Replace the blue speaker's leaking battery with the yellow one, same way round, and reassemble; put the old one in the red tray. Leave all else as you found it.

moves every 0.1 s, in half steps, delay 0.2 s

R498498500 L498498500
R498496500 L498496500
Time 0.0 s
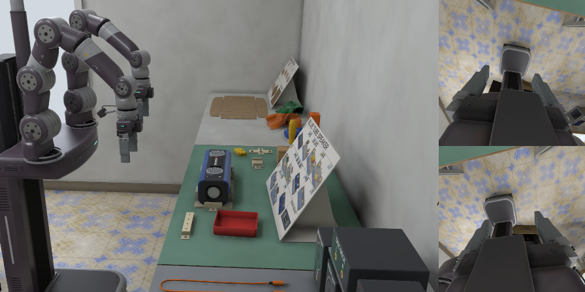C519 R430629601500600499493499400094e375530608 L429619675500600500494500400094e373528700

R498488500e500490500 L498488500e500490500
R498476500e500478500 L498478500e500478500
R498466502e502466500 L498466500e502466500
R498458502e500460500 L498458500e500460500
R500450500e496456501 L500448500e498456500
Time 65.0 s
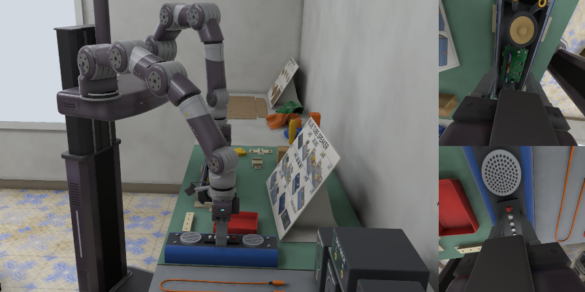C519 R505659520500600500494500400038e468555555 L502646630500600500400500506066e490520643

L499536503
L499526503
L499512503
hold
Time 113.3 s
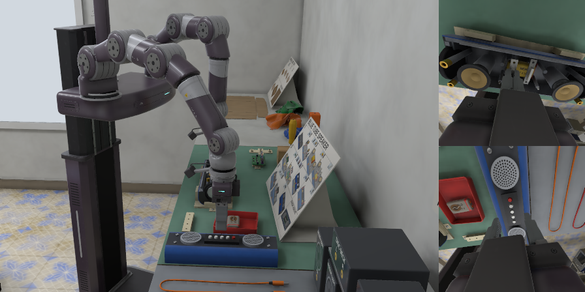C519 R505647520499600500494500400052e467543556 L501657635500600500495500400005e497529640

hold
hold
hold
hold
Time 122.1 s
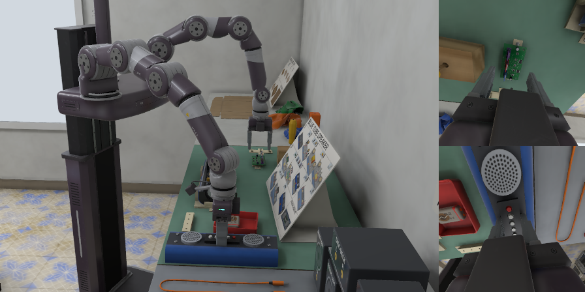C519 R506659521499600500493500400038e467555555 L546655694500600499400500505071e522532694

L498540496
L499550494
L498550496
L499540498
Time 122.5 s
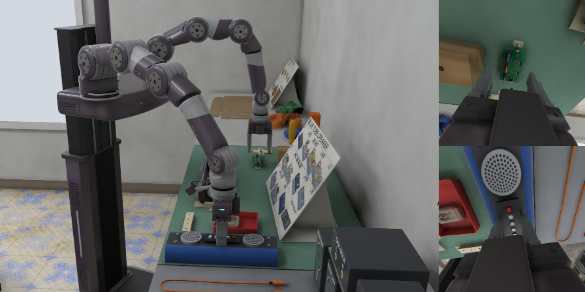C519 R506659521499600500493500400038e467555555 L546660693500600500400500505071e523536694

L498528501
L498512501
hold
hold
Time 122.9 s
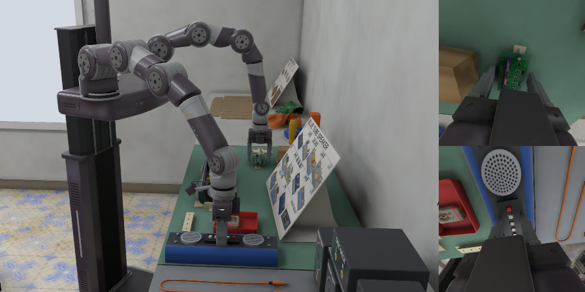C519 R506659521499600500493500400038e467555555 L546669693500600500400500505071e524544693

L498498501500500500460
L498498501500500500460
L498498501500500500460
L500498500500500500490
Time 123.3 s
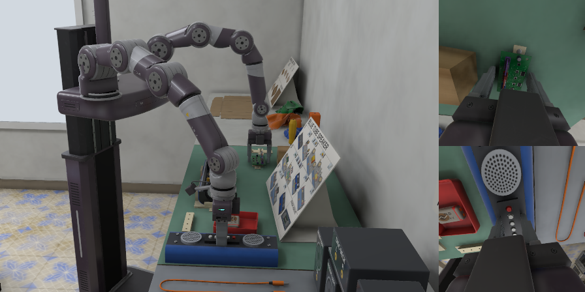C519 R506659521499600500493500400038e467555555 L546669693500600500400500505056e524545694

L499498498500500500490
L497498499500500500490
hold
hold
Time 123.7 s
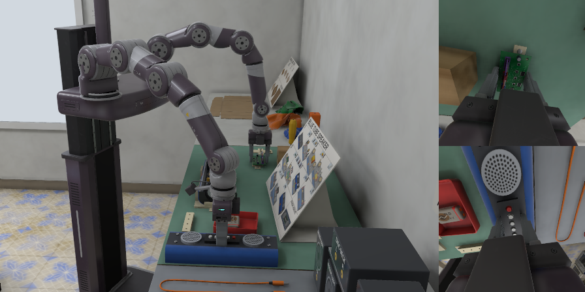C519 R506659521499600500493500400038e467555555 L546669693500600500400500505055e524545693

hold
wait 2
L498474501
L498450501
L498430501
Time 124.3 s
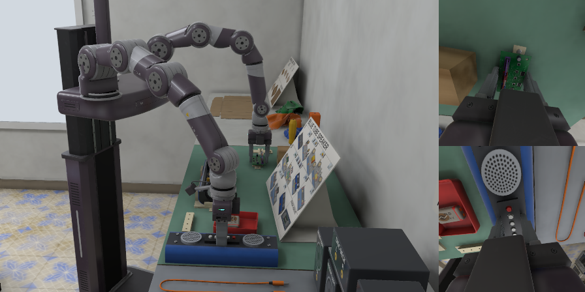C519 R506659521499600500493500400038e467555555 L546669693499600500400499505055e524545693

L494426494
L481432474
L463444450
L448458426
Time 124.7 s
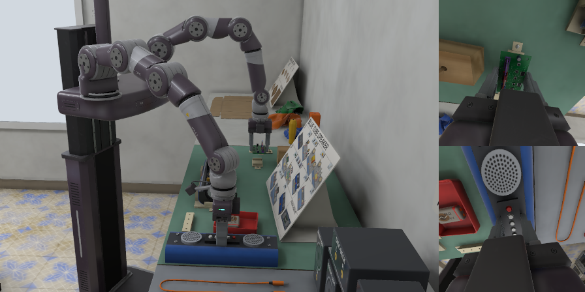C519 R506659521499600500493500400038e467555555 L545655692500600500400500505055e522533693

L438466413
L434470406
L433472407498500501500
L433474407
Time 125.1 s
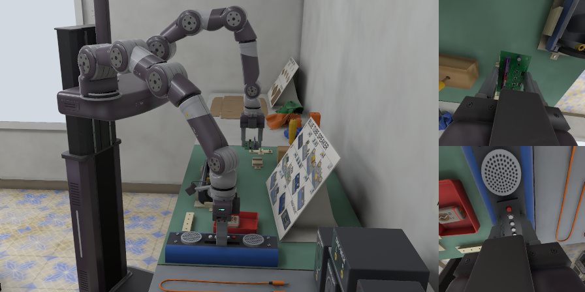C519 R506659521499600500493500400038e467555555 L535647677500600501400500505055e517522682

L432476405
L433482404
L433488404
L432492402
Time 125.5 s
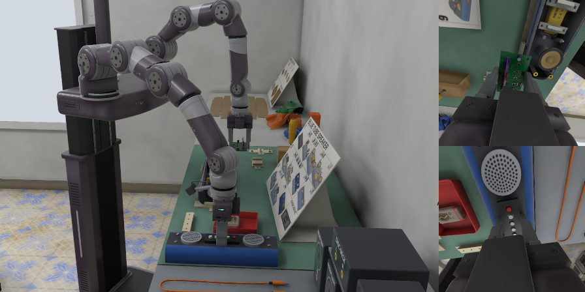C519 R506659521499600500493500400038e467555555 L521642657500600500400500505055e509516666

L432494405
L434498409
L440504416
L459518443
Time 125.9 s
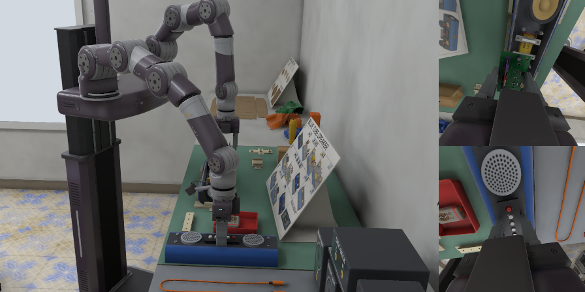C519 R506659520499600500493500400038e467555555 L508640638500600501400500505055e498514650

L480528472
L493522492
hold
hold
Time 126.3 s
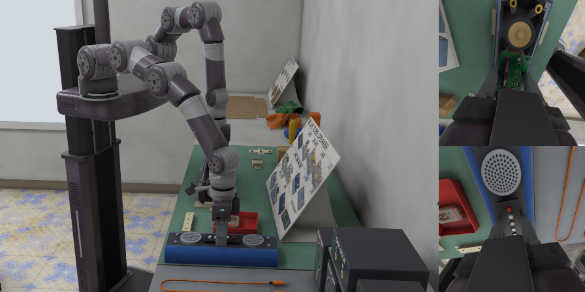C519 R505659520499600500493500400038e467555555 L501644627500600501400500505055e491518641

hold
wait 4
L500500504
hold
hold
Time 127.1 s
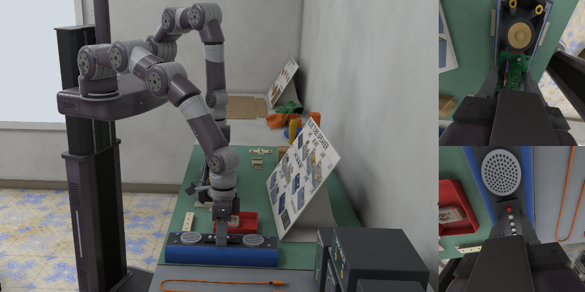C519 R505659520499600500493500400038e467555555 L501645627500600500400500505055e491519640

hold
L498516508
L499536514
L499542514
L500538512499500498500
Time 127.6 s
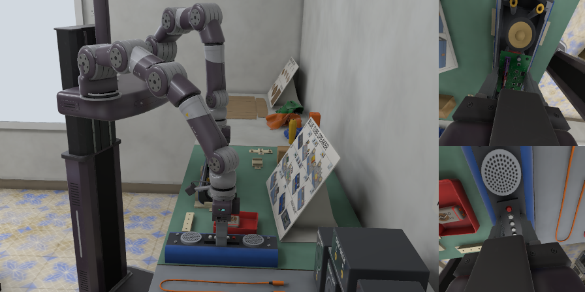C519 R505659520499600500493500400038e467555555 L501645627500600500400500505055e492520640

L498528505
L499518503
L499512503
L499510503
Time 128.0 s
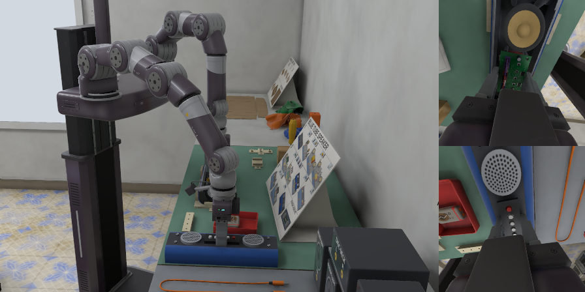C519 R505659520499600500493500400038e467555555 L501655630500600500400500505055e494527639

L499506503
L499502503
hold
hold
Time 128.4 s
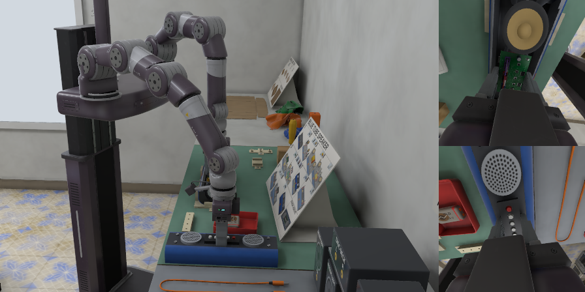C519 R505659520499600500493500400038e467555555 L501657630500600500400500505055e494529638

L499498503
hold
hold
hold
L499500503500500500511
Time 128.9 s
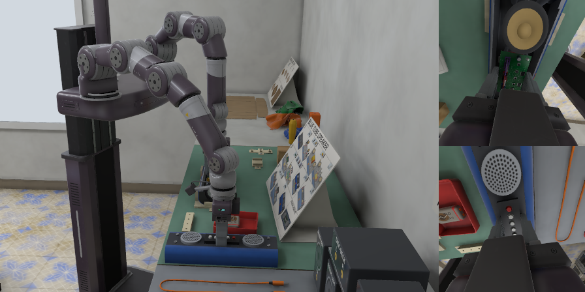C519 R505659520499600500493500400038e467555555 L501657630500600500400500505055e494529639

hold
L499498503
L499486503
L498472501
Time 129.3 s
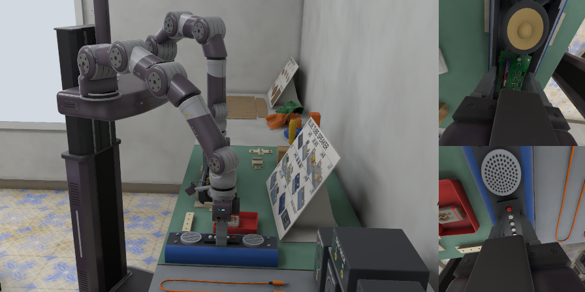C519 R505659520499600500493500400038e467555555 L501657630500600500400500505066e494530639

L498458501
L497450504
L499454503
L499466503
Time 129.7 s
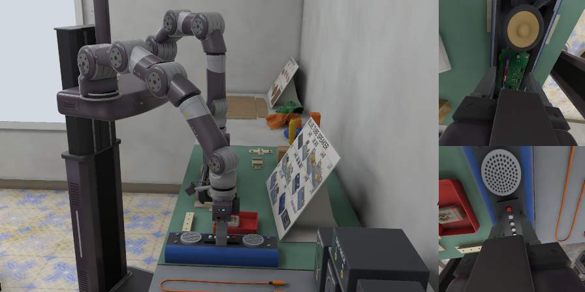C519 R505659520499600500493500400038e467555555 L501652630500600500400500505066e493525639

L499480503
hold
hold
hold
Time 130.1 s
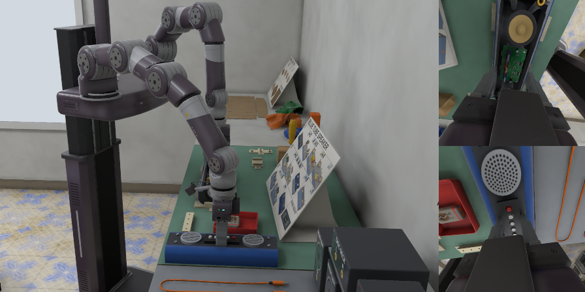C519 R505659520499600500493500400038e467555555 L501644630500600500400500505066e491518642

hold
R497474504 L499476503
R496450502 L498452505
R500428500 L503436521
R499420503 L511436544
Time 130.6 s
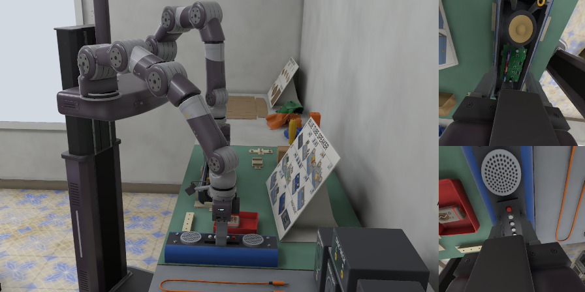C519 R505658521499600500493500400038e467554555 L501643630500600500400500505066e491517642

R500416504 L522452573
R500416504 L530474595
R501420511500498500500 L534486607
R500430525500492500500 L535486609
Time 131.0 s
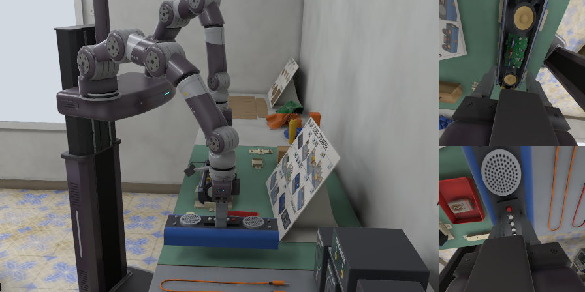C519 R505643521500600500493500400038e466540556 L504631637500600500400500505066e490505651

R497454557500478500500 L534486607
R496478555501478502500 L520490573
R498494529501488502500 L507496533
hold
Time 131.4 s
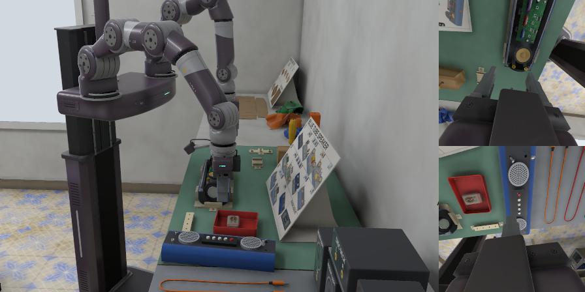C519 R505630526500600500500500400000e465527560 L511628659500600499400500505066e497502667

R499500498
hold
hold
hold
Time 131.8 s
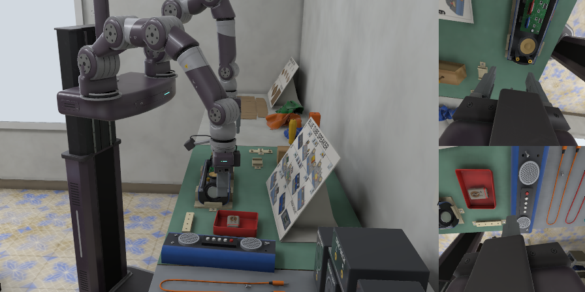C519 R505629529499600500506500400000e465525562 L512627663500600500400500505066e498501670

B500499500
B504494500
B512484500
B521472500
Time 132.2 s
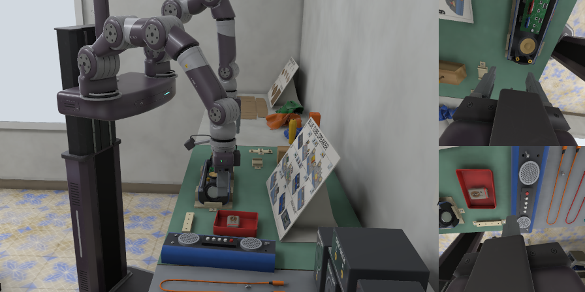C519 R505629529499600500506500400000e465525562 L512627663500600500400500505066e498501669

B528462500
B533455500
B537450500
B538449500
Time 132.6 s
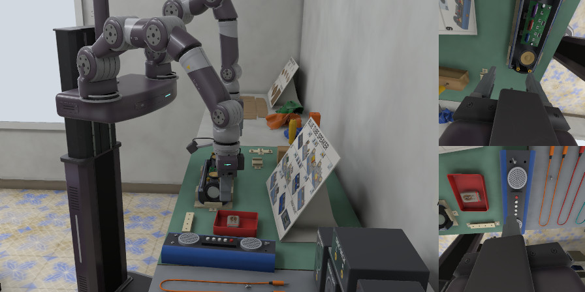C519 R508629518499600500506500400000e468526549 L515628651500600499400500505066e501501657

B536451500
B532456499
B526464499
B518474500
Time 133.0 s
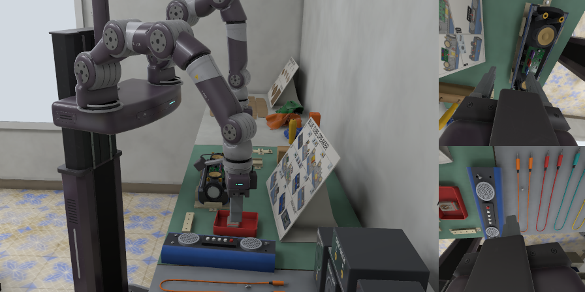C519 R514630492499600500506500400000e474525525 L521628625500600500400500505066e507501632

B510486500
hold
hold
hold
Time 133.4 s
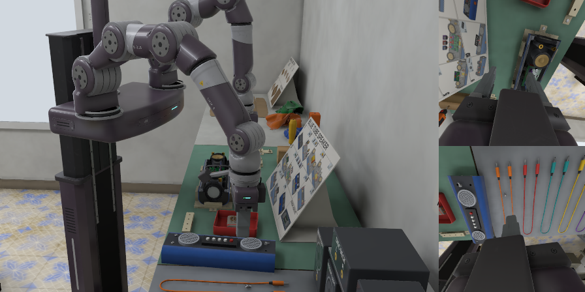C519 R517630477499600501505501400000e477525511 L524627610500600500400500505066e509501619

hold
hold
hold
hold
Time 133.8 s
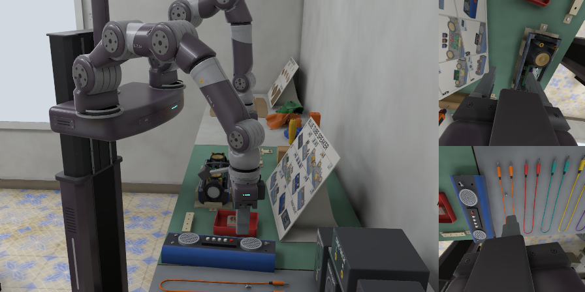C519 R516629479499600500505500400000e477525511 L524627612500600500400500505066e510501618

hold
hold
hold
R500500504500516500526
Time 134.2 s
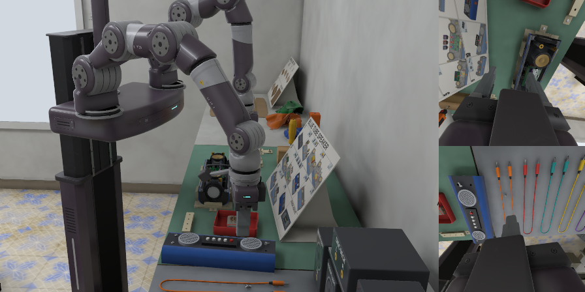C519 R517629478499600500505500400000e477525511 L524628611500600500400500505066e510501618

R501502511500534500500
R501504518500554500500
R503504521500566500500
R504504523500574500500
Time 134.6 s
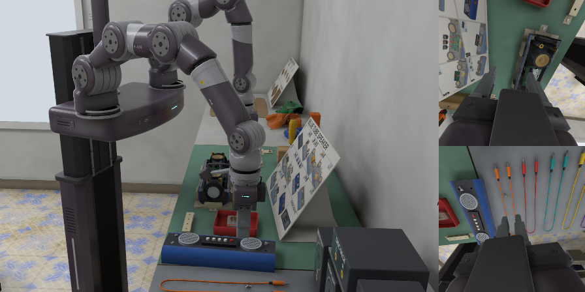C519 R517630479499600500494500400026e477525511 L524628611500600500400500505066e510501618

R502506524500576500500
R502506524500576500500
R504506523500576500500
R504506523500576500500
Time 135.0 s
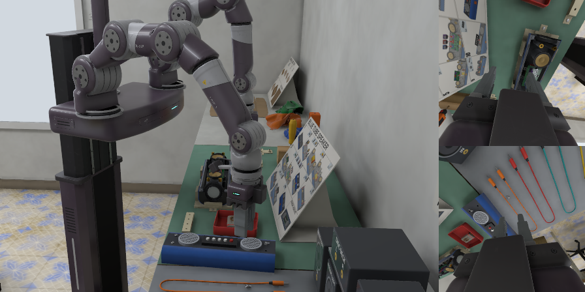C519 R518631483500600500446500416026e478525513 L524627611500600500400500505066e510501618

R502508524500576500500
R504508528504576500500
R505510529512574498500
R505512534519572497500
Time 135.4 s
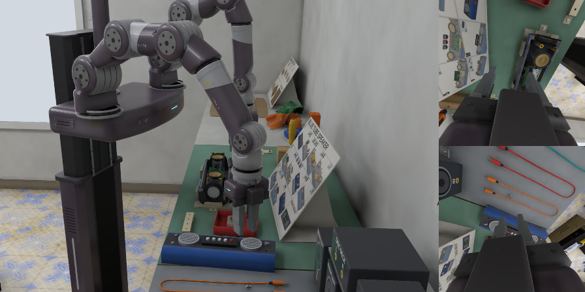C519 R519633488500600500410500456026e479525515 L524628611500600500400500505066e510501618

R506514536520572496500
R506514536522574495500
R508514535522574495500
R509514534522572495500
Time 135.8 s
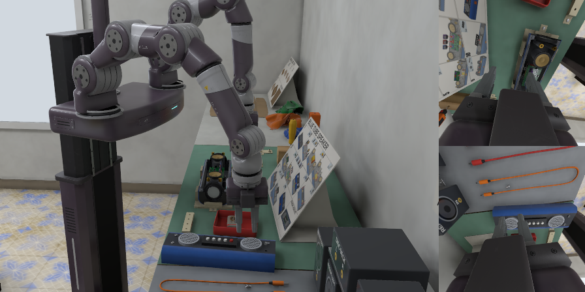C519 R520636495504599510400503508026e480527515 L524628611500600500400500505066e510501618

R512516534525570491500
R520518539531562481500
R527520545535552469500
R535522547539544458500
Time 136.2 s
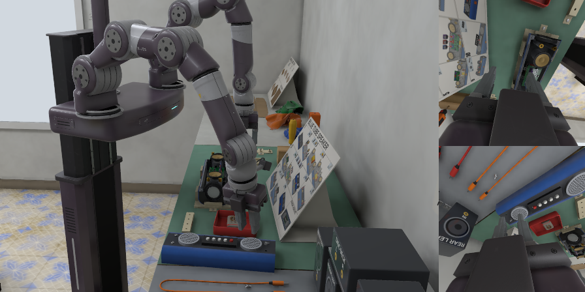C519 R523639502516596521418501557026e479529514 L524628611500600500400500505066e510501618

R541522546539538451500
R538520536533532452500
R529518527526526460500
R516522516515516473500
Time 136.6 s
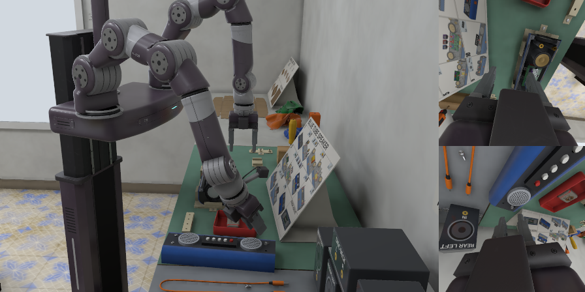C519 R530644511549580535442500581026e475538513 L524627611500600500400500505066e510501618

R507528508
R501520502
R499506503
hold
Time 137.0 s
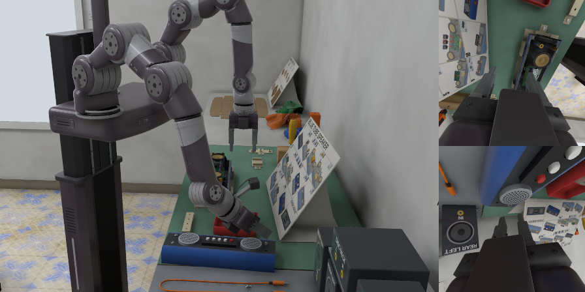C519 R535649515567565537452499588026e473550513 L524627611500600500400500505066e510501618

hold
hold
hold
hold
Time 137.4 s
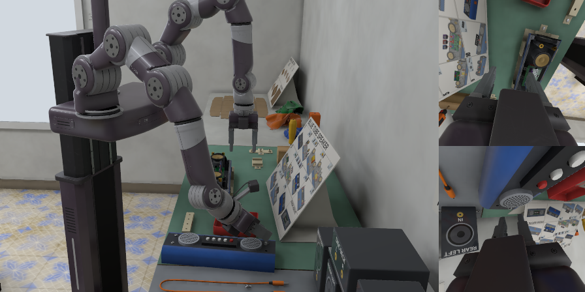C519 R535650515567564537452500588026e473551513 L524628611500600500400500505066e510501618

R499498498
hold
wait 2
R504506503503502496490
R507514505503504494500
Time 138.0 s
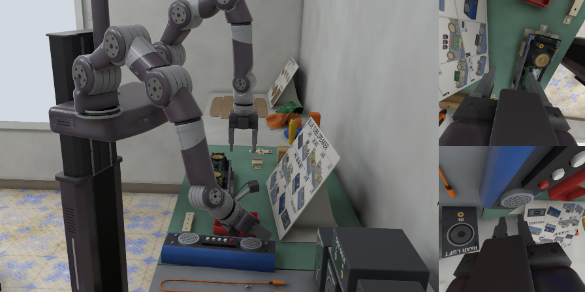C519 R535650515567564537452500588026e473551512 L524628611500600500400500505066e510501618

R510516506504506491500
R510514506502506492500
R506512506502504495500
R502510503
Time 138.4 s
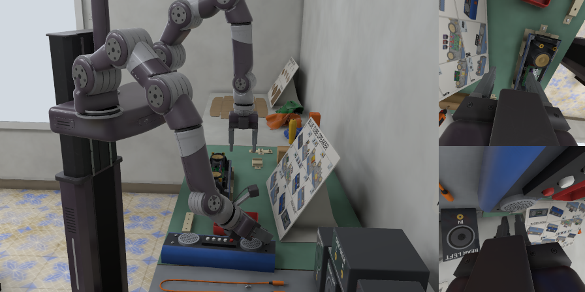C519 R537653515571560536455500589016e473555513 L524628611500600500400500505066e510501618

R499508503
R498508501
R498504501
R498502501
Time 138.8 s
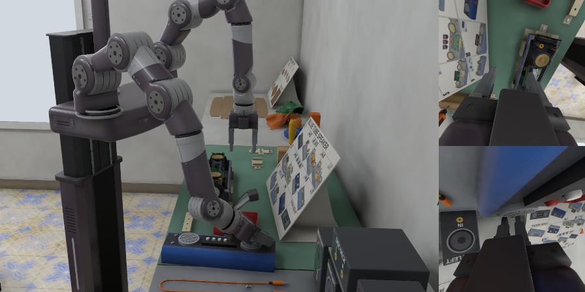C519 R538656516572559536456500590016e473559513 L524627611500600500400500505066e510501618

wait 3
R497502504
hold
R498502505
hold
hold
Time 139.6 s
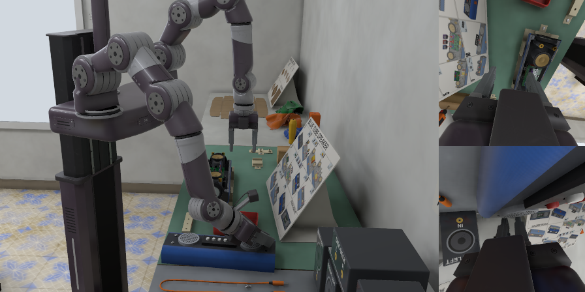C519 R538656516573559536456500590016e473559513 L524628611500600500400500505066e510501618

hold
R497500502
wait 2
R497500502500500500496
hold
R497500502500500500497
hold
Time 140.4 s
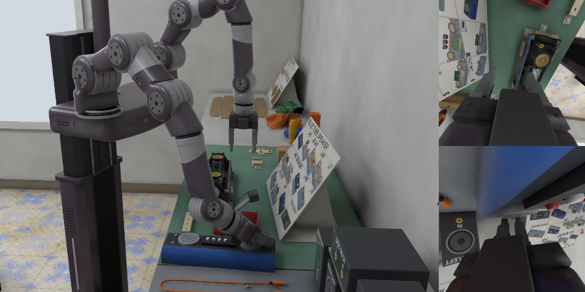C519 R538656516573559536456500590012e473559514 L524628611500600500400500505066e510501618

R498498501500500500497
hold
hold
hold
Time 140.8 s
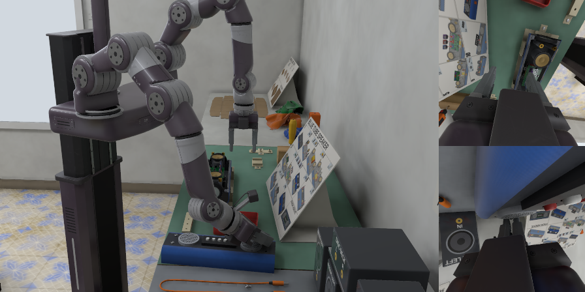C519 R538656516573559536456500590008e473559514 L524628611500600500400500505066e510501618

R499482503
R499468503497498502500
R499470503487488510500
R497484504476478518500
R498492505466470526500
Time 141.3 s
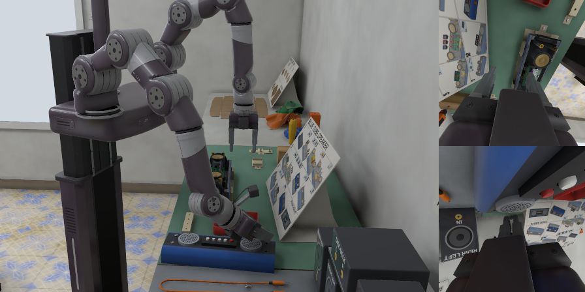C519 R538652517572560535455501589008e473556514 L524628611500600500400500505066e510501618

R498494505459466529500
R498494505456464531500
R498496505456464531500
R498494505456464531500
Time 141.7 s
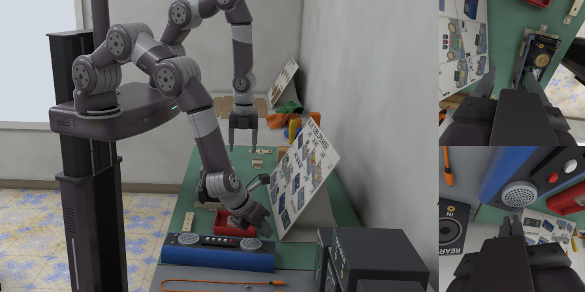C519 R537651517552580531436512576008e478546517 L524628611500600500400500505066e510501618

R498494505457464530500
R498496508457464530500
R498498508457464530500
R498498508456462531500
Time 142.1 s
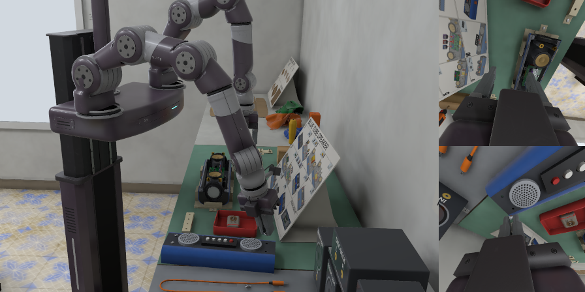C519 R537651519526595514416515553008e487537525 L524627611500600500400500505066e510501618

R496498505456464531500
R496498500458466528500
R496500500463472525500
R497508502473480517500
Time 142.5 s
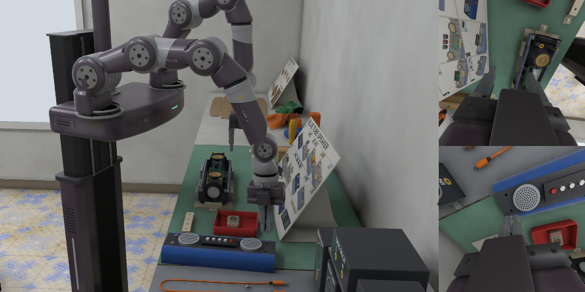C519 R537651520504599488404507525008e495536536 L524628611500600500400500505066e509501618

R498516501484490509500
R498514501
hold
hold
